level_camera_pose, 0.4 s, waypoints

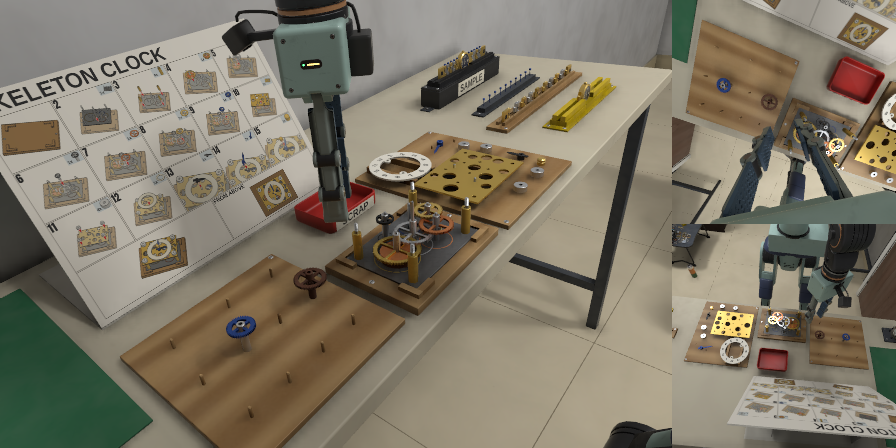R -28 265 486, 1 100 0, 9 0 100, 39. Base. Camera 396, -6 53 84, 99 11 0
R493566371501600500509500600039 B500500500

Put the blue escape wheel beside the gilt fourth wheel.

R471576352500600500460500591039
